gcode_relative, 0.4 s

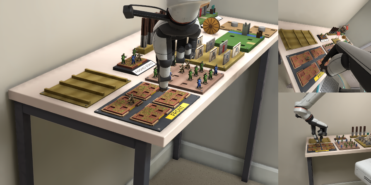R 578 221 82, 0 -5 -100, 24 -97 5, 0, tips 22 51 176, 23 80 178, 9 62 97, -14 58 87, -30 57 78. Camera 427 1264 501, 18 -90 -40, -98 -22 5

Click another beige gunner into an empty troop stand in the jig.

G91 G1 X0.4 Y22.4 Z-5.2 A0.1 B-0.2 C-0.2 S0.0
